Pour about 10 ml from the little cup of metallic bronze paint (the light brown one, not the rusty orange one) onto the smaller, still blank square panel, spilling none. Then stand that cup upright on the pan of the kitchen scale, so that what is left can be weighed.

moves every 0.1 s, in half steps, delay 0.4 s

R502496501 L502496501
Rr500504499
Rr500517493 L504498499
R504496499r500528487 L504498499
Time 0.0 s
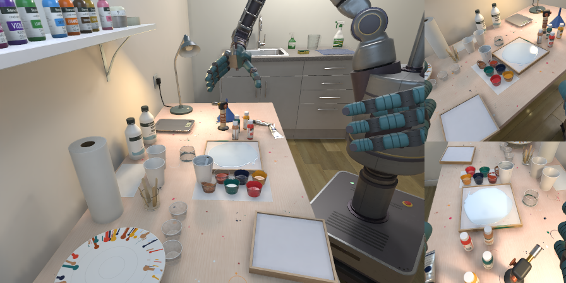C527 R522578551483551416402499519202t500381732i537616735m500616735r463616735e592440596 L591558384428541556566516573202t500620732i537383734m500383734r463383734e712445390

Rr500537478
hold
Rr500520485
Rr500511491
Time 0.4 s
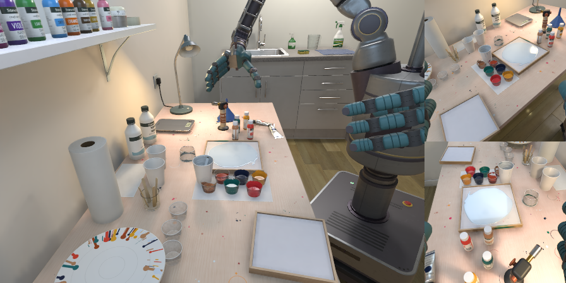C527 R522578551483551416402499519202t500381732i537616735m500616735r463626731e592440596 L591558384428541556566516573202t500620732i537383734m500383734r463383734e712445390

hold
hold
R502496494t500506500i500494500m500494500
R498498487503500499500t500512500i500489500m500489500
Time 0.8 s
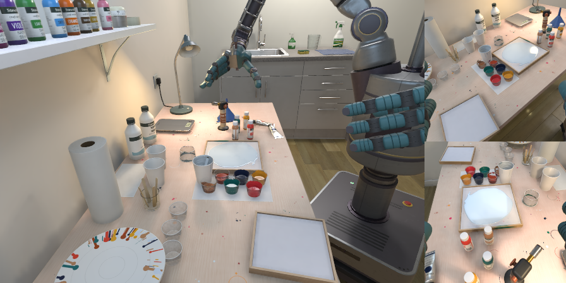C527 R522578551483551416402499520202t500381732i537616735m500616735r463660710e592440596 L591558384428541556566516573202t500620732i537383734m500383734r463383734e712445390

R495500473507502498500t500511500i500489500m500489500 L505496498
R492502457511504500500t500510499i500489499m500489499
R490504437515504499500t500507500i500489500m500489500 L506496496
R485508423518506496500t500506500i500489500m500489500 L506498496500498500500
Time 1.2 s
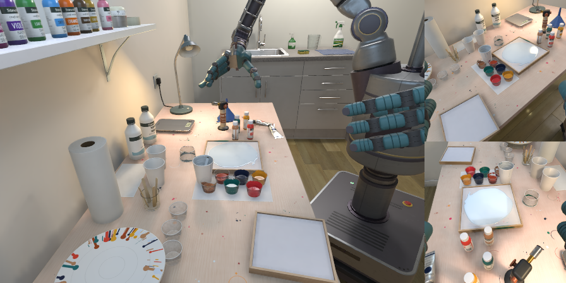C527 R522578550483551416402500519200t500384732i537613735m500613735r463664707e592440596 L591558384428541556566516573202t500620732i537383734m500383734r463383734e712445390

R479510408523506495500t500506500i500488500m500488500 L506498494
R477510401525508496500t500507500i500489500m500489500 L508496494
R477510397525508496500t500508500i500489500m500489500 L509496493
R477508397525508496500t500509500i500488500m500488500 L509496493500498500500
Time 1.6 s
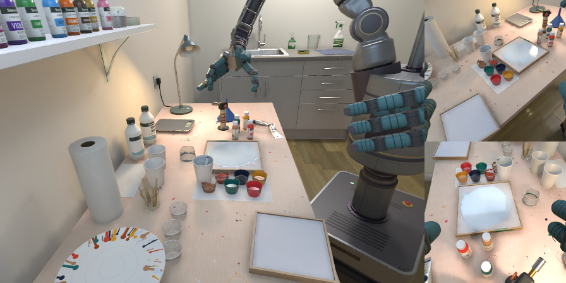C527 R519580540482558421402500522173t500396732i537598735m500598735r463664707e593437591 L591557383428541556566516573202t500620732i537383734m500383734r463383734e713445390

R475510396525508496500t500509499i500488500m500488500 L510496491
R477510397525508496500t500509499i500488500m500488500 L510496491499498502500
R476510398525506496500t500509499i500488500m500488500e480502442 L510498489
R477510401523506495500t500510500i500488500m500488500e475508443 L510496489500498500500
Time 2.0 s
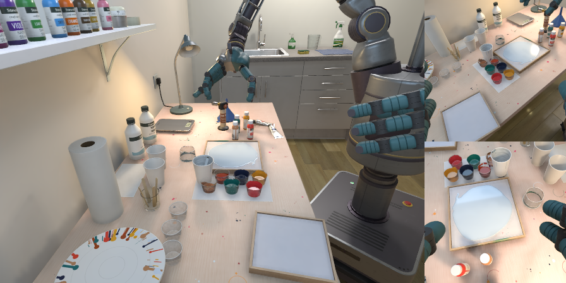C527 R514584519481571432404501527152t500404733i537584735m500584735r463664707e594431581 L592558381427541555565516574202t500620732i537383734m500383734r463383734e713445390

R476510405521508495500t500511500i500488500m500488500e471512431 L513496488
R478510405520506496500t500511500i500488500m500488500e472514416 L513496488500498500500
R478508405520506496500t500511500i500488500m500488500e475518402 L513498488500498500500
R477510401521508495500t500511500i500488500m500488500e475524390 L513496488500498500500
